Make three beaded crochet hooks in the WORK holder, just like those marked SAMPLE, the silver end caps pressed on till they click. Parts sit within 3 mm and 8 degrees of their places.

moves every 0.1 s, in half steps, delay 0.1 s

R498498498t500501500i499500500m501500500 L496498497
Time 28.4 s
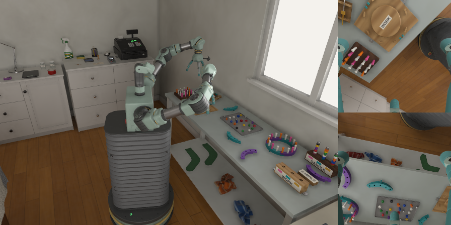C529 R558688606500600500488500599142t500418647i571541647m429541647e538650542 L556676738500600500512500401142t500582647i571459647m429459647e490642736

R499500506t500509500i492496500m508496500
R503506517t500512500i490494500m510494500
R502506521t500511500i491494500m509494500 L498496498
R502504513t500508499i491495499m509495499
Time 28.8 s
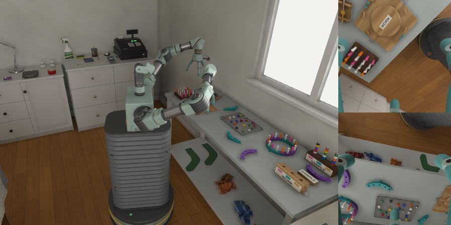C529 R558689608499600500488500599127t500428647i562536647m438536647e538651543 L556676738500600500512500401142t500582647i571459647m429459647e490642737

Rt500506500i491495500m509495500
Rt500505500i491495500m509495500
Rt500506500i490494500m510494500
Rt500507500i490494500m510494500
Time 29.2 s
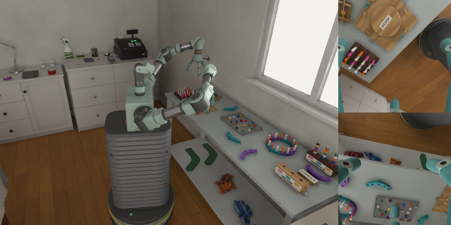C529 R558689609500600500488500599106t500436647i551530647m449530647e539651545 L556676738500600500513500401142t500582647i571459647m429459647e490642736

Rt500508500i490494500m510494500
Rt500508500i490494500m510494500
R496496497t500508500i490494500m510494500
Rt500508500i490494500m510494500
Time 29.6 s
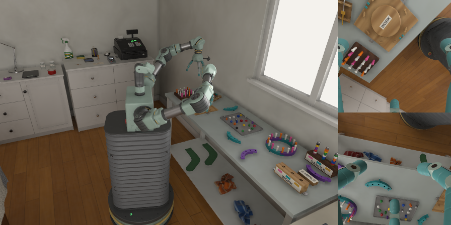C529 R558689609500600500488500599081t500446647i539523647m461523647e539651545 L556676738500600500512500401142t500582647i571459647m429459647e490642736

Rt500508500i489494500m511494500
Rt500511500i489494500m511494500
Rt500512500i489494500m511494500
Rt500512500i489493500m511494500
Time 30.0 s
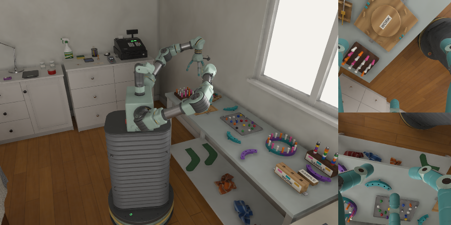C529 R558689609500600500488500599050t500460647i525515647m475515647e539651544 L556676738500600500512500401142t500582647i571459647m429459647e490642736

Rt500512500i495497500m505497500
Rt500513500i495497500m505497500
R496494497t500513500i496498500m504498500 L496492497
R496480497t500503499i494496498m506496498e502484500 L496480497e507484497
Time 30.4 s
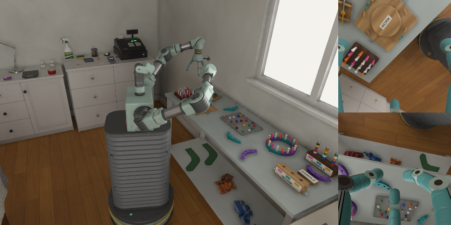C529 R558689609500600500488500599031t500474647i519511647m481511647e539651544 L556676738500600500512500401142t500582647i571459647m429459647e490642736

R496462497t500511495i483490491m517490491e502466500 L496462497e507466497
R498446498t500503499i497498498m503498498e502452502 L497446495e507450495
R496444497t500510497i492496496m508495496e502448502 L497442495e509448494
R498450498t500512495i489494493m511494493e502452502 L498448498e509452497
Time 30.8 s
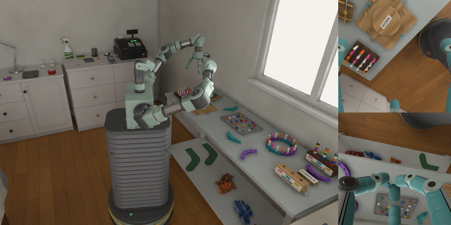C529 R558682609500600500488500599010t500482644i509505643m491505643e538646544 L556670738500600500513500401142t500582647i571459647m429459647e490637736

R498462498t500497502i505503503m495503503e504464501 L498462498e508464499
Rt500493504i510506505m490506505 L498480498
Ri510507505m490507505
hold
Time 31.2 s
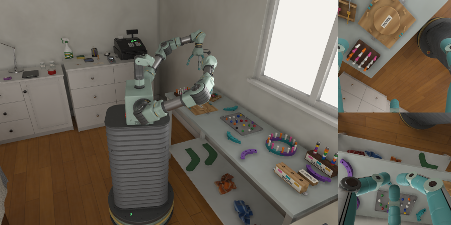C529 R558677609500600500488500599015t500482646i513507645m487507645e539638544 L556664738500600500513500401142t500582647i571459647m429459647e490630737

hold
hold
R496504479500504500500
R494512456500510500500
R493522424500520500500
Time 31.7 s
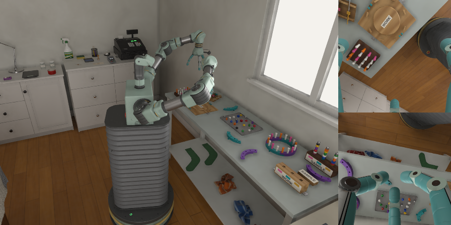C529 R558677608500600500488500599022t500481646i516509646m484509646e539639544 L556664738500600500512500401142t500582647i571459647m429459647e490630736

R492530399500526500500
R489538380500532500500
R489540372500534500500
R489542370500534500500
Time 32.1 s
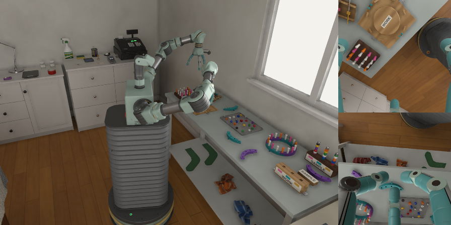C529 R557683590500600500505500600022t500481646i516509646m484509646e534646524 L556664738500600500512500401142t500582647i571459647m429459647e490630736

R489542370500534500500
R489542370500536500500
R489542370500536500500
R489542370500536500500
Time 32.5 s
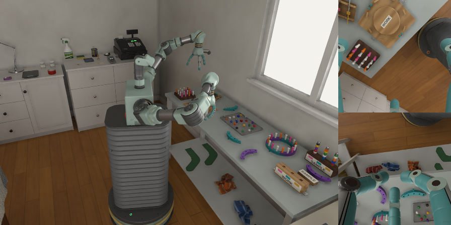C529 R556691567500600501526499596022t500481646i516509646m484509646e523654505 L556664738500600500513500401142t500582647i571459647m429459647e490630736

R489542370498534500500
R489540372498534500500
R489540372498534500500
R489542372500534500500
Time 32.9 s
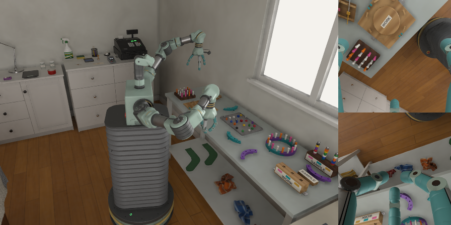C529 R554698547500600501544499590022t500481646i516509646m484509646e513661494 L556664738500600500512500401142t500582647i571459647m429459647e490630736

R489542372500534500500
R489542372500534500500
R489540372498536500500
R489540372498536500500
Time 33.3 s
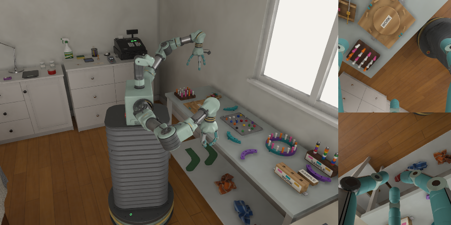C529 R553706524500600501562499579022t500481646i516509646m484509646e499669484 L556664738500600500512500401142t500582647i571459647m429459647e490630736

R491540372498536500500
R489542372498534502500
R489542372498534500500
R490540378498532500500
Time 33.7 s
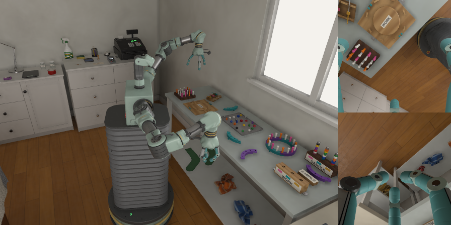C529 R551714501500600501578499563022t500481646i516509646m484509646e488677479 L556664737500600500512500401142t500582647i571459647m429459647e490630736

R490536386498530500500
R492526411498524500500
R493518438498518500500
R496508467
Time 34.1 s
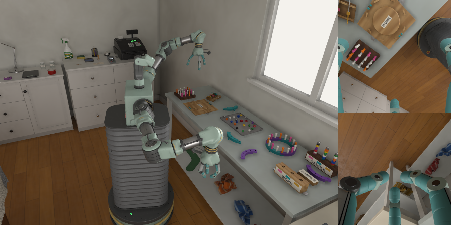C529 R550721481500600501588500548022t500481646i516509646m484509646e482680478 L556664737500600500512500401142t500582647i571459647m429459647e490630736

hold
hold
hold
hold
hold
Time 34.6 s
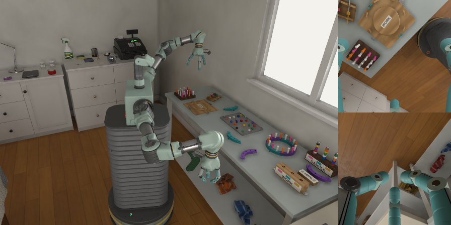C529 R550722476500600500590500544022t500481646i516509646m484509646e481681477 L556664737500600500512500401142t500582647i571459647m429459647e490630736

R497494504
R497494506
hold
hold
hold
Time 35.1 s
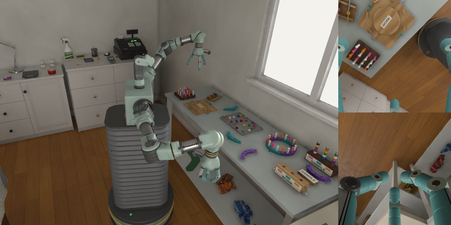C529 R550722477500600500590500544022t500481646i516509646m484509646e481681477 L556664737500600500512500401142t500582647i571459647m429459647e490630736

hold
B501501503
B503502509
B505504516
B508507523
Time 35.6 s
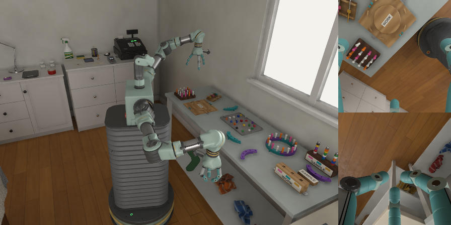C529 R552722479500600500589500546022t500481646i516509646m484509646e483681478 L554664740500600500514500401142t500582647i571459647m429459647e489630737

B510509530
B512510537
B514512544
B516514550
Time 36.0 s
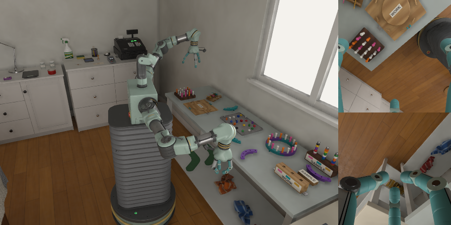C529 R573722498500600500583500556022t500481646i516509646m484509646e505681490 L545664757500600500526500403142t500582647i571459647m429459647e480630747

B518516556
B519518561
B521520566
B522521570
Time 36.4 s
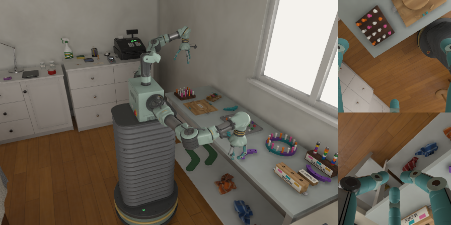C529 R596722526500600500573500568022t500481646i516509646m484509646e527681504 L528664778500600500540500408142t500582647i571459647m429459647e468630757

B523521575
B524522578
B525523580
B526524582
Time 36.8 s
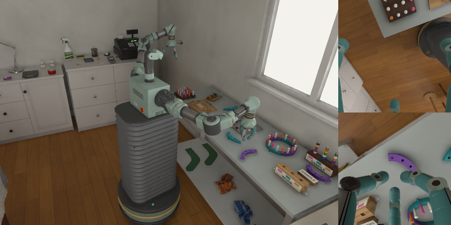C529 R622722574500600500556500583022t500481646i516509646m484509646e558681536 L499664804500600500560500420142t500582647i571459647m429459647e445630769

B526525584
B526525585
B526525585
B526525584
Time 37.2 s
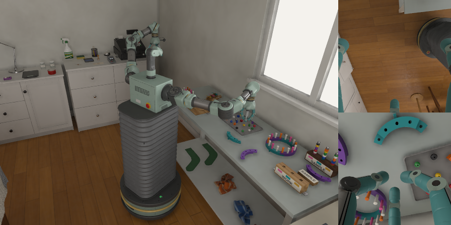C529 R637722632500600500534500594022t500481646i516509646m484509646e584681579 L460664824500600500578500437142t500582647i571459647m429459647e417630777

B526525583
B526524581
B525523579
B523522576
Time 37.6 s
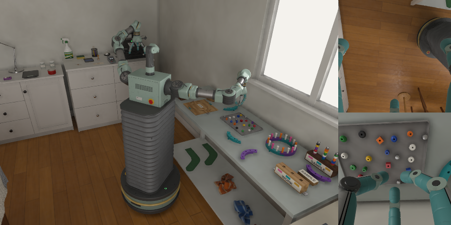C529 R636722698500600500507500600022t500481646i516509646m484509646e601681639 L413664834500600500592500461142t500582647i571459647m429459647e381630776

B522521572
B521519568
B520518563
B519517558
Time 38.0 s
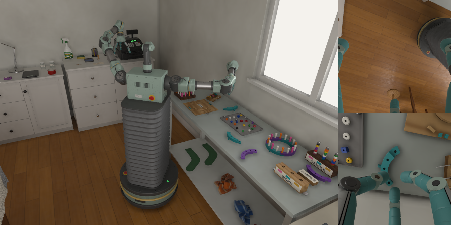C529 R625722740500600500488500599022t500481646i516509646m484509646e602681671 L381664833500600500598500479142t500582647i571459647m429459647e363630771

B517515552
B515513546
B513511540
B511509534
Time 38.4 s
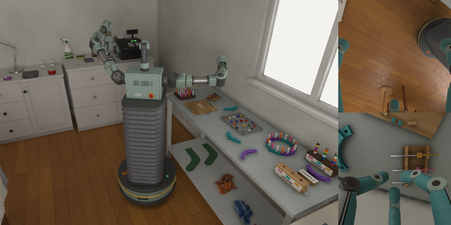C529 R611722773500600500473500596022t500481646i516509646m484509646e598681703 L355664828500600500600500494142t500582647i571459647m429459647e346630764

B508507527
B506506519
B504504512
hold
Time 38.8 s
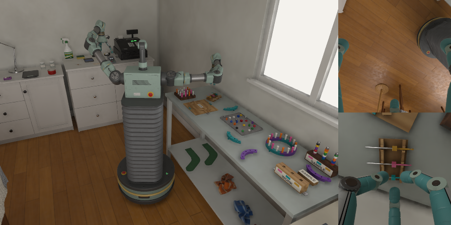C529 R601722789500600500466500594022t500481646i516509646m484509646e593681721 L343664824500600500600500501142t500582647i571459647m429459647e337630758

hold
hold
hold
hold
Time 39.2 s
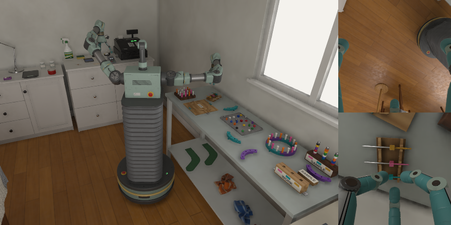C529 R601722789500600500466500594022t500481646i516509646m484509646e593681721 L343664824500600500600500502142t500582647i571459647m429459647e337630758

hold
R501512492
R507532482500502500500
R518562469500504500500
